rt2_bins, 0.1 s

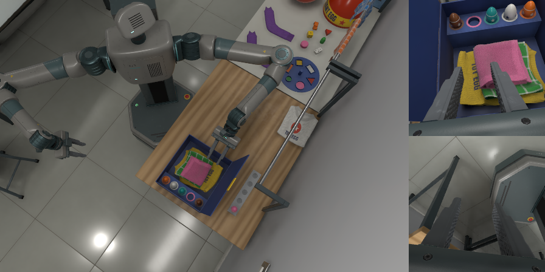R 419 -408 113, 0 34 -94, -100 1 0, 51. L 605 253 177, 52 -49 -70, -69 -72 0, 44. Base. Camera 907 132 1586, -29 7 -95, 18 98 1

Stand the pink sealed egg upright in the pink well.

0 128 128 128 128 128 128 154 124 144 128 128 128 128 167 128 128 128
